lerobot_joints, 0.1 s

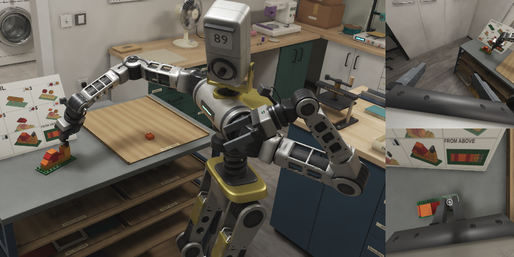R joints 94 48 -111 80 -113 74 94, 567 -382 100, 27 -38 -88, -81 -58 0, 14. L joints 101 132 -35 132 -40 80 -10, 202 344 453, 80 -30 -52, -42 -90 -13, 110. Torso joints 463. Base. Camera 663 1190 985, -34 -81 -47, -93 35 7
{"right_j1.pos": 94.2, "right_j2.pos": 47.6, "right_j3.pos": -110.5, "right_j4.pos": 80.4, "right_j5.pos": -113.2, "right_j6.pos": 73.5, "right_j7.pos": 94.4, "right_grip.pos": 13, "left_j1.pos": 101.0, "left_j2.pos": 131.8, "left_j3.pos": -34.8, "left_j4.pos": 131.7, "left_j5.pos": -39.9, "left_j6.pos": 79.7, "left_j7.pos": -10.0, "left_grip.pos": 100, "t1.pos": 463.4, "forward.pos": 0.0, "left.pos": 0.0, "turn_left.pos": 0.0}

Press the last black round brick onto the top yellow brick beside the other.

{"right_j1.pos": 93.4, "right_j2.pos": 47.4, "right_j3.pos": -110.6, "right_j4.pos": 80.0, "right_j5.pos": -113.6, "right_j6.pos": 72.8, "right_j7.pos": 94.7, "right_grip.pos": 0, "left_j1.pos": 101.0, "left_j2.pos": 131.8, "left_j3.pos": -34.8, "left_j4.pos": 131.7, "left_j5.pos": -39.9, "left_j6.pos": 79.7, "left_j7.pos": -10.0, "left_grip.pos": 100, "t1.pos": 463.4, "forward.pos": 0.0, "left.pos": 0.0, "turn_left.pos": 0.0}
